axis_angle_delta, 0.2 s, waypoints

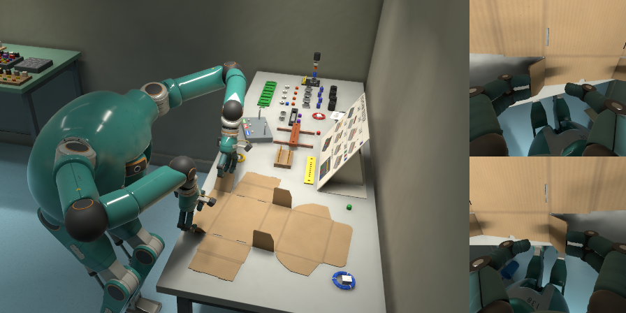R 413 -121 64, 2 29 -96, 0 -96 -29, 49, tips 0 -33 130, 12 33 130, -12 33 129. L 415 129 66, 1 -28 -96, -1 -96 28, 47, tips 0 33 129, 12 -31 129, -12 -31 129. Base. Camera 844 -1061 943, -27 80 -53, 94 34 3

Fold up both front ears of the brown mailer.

right position: 0.0 2.9 0.6; rotation: 1.00 0.05 0.03 8.1; gripper: 4.1; thumb: 0.0 0.1 0.1; index: 0.0 -0.8 -0.1; middle: 0.0 -0.8 -0.1
left position: 0.0 -2.8 0.5; rotation: -1.00 0.06 0.01 8.0; gripper: 4.1; thumb: 0.0 -0.1 0.0; index: 0.0 0.6 0.0; middle: 0.0 0.6 0.0
base: 0.0 0.0 0.0
